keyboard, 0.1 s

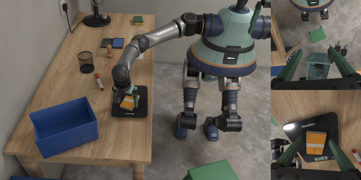R -29 793 769, 10 97 24, -93 0 38, 80. L 491 446 818, 0 100 0, 100 0 -7, 80. Camera 843, 1 68 73, 100 -1 0

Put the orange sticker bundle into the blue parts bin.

R> f4 s1
